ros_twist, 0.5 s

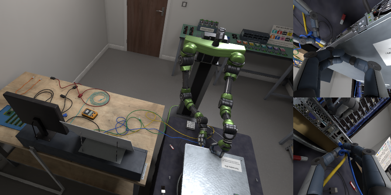R 785 44 901, 98 -14 11, -17 -59 79, 2, tips 0 -7 145, 12 9 144, -12 15 146. L 856 112 941, 19 -44 -88, 74 66 -17, 0, tips 0 5 128, 12 -4 127, -12 -4 130. Base. Camera 1596 -320 2107, -70 -11 -70, -24 97 8

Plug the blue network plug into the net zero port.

right_twist: {linear: {x: 0.019, y: 0.000, z: 0.001}, angular: {x: 0.00, y: 0.00, z: 0.00}}
right_gripper: {position: 0.000}
right_thumb: {thumb_x: 0.000, thumb_y: 0.000, thumb_z: 0.000}
right_index: {index_x: 0.000, index_y: 0.000, index_z: 0.000}
right_middle: {middle_x: 0.000, middle_y: 0.000, middle_z: 0.000}
left_twist: {linear: {x: 0.000, y: 0.001, z: 0.001}, angular: {x: 0.00, y: 0.00, z: 0.00}}
left_gripper: {position: 0.000}
left_thumb: {thumb_x: 0.000, thumb_y: 0.000, thumb_z: 0.000}
left_index: {index_x: 0.000, index_y: 0.000, index_z: 0.000}
left_middle: {middle_x: 0.000, middle_y: 0.000, middle_z: 0.000}
cmd_vel: {linear: {x: 0.000, y: 0.000}, angular: {z: 0.000}}
